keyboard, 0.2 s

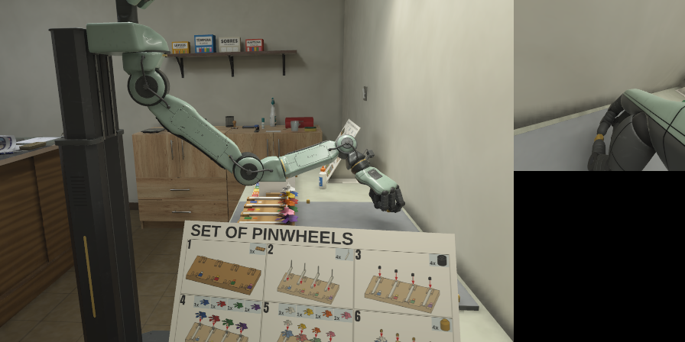R 428 445 1288, 22 97 5, 53 -7 -85, 0, tips 23 42 128, 25 69 130, 8 52 79, -13 49 71. Base. Camera 498, -1 22 98, 100 2 0

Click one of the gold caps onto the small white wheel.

> a31 r10 w20 q3 middle 0 0 -2 ring 0 0 -2
